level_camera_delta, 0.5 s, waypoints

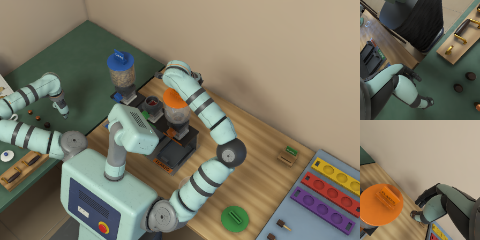R 36 1039 898, 1 100 1, 62 -1 79, 17, tips 13 25 104, 17 54 105, 4 56 105. L -543 1355 1050, -40 84 37, -66 -54 52, 31, tips 13 -9 104, 12 -69 105, 5 -37 62. Base. Camera 1478, -1 80 60, 100 1 0

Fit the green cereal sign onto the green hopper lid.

R664597485500502500502t500498501i500502500m500500501 L501500501500500500501t500500500i500500500m500500499 B500500500
